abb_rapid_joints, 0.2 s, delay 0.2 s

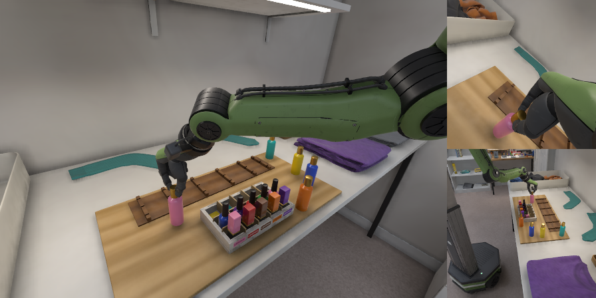R joints 3 23 82 -54 40, 487 -377 123, 0 0 -100, 82 -57 0, 5, tips 15 33 124, 15 62 125, 7 44 69, -10 40 61. Torso joints 920. Base. Camera 343 -13 418, 9 -89 -45, -99 -11 3
MoveAbsJ [2.6,22.8,81.5,-54.2,39.7], vmax, fine, tool0;
g_MoveTo 5.0;
Set_thumb [14.9,33.2,124.1];
Set_index [15.3,62.5,124.8];
Set_middle [6.8,43.9,69.3];
Set_ring [-10.2,40.1,61.4];
Set_torso [919.5];
Set_base [0.0,0.0,0.0];

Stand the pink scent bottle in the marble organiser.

MoveAbsJ [2.0,17.0,93.1,-61.1,27.7], vmax, fine, tool0;
g_MoveTo 0.0;
Set_thumb [16.3,48.2,119.3];
Set_index [17.3,48.1,120.0];
Set_middle [6.8,43.9,65.9];
Set_ring [-10.2,40.6,58.2];
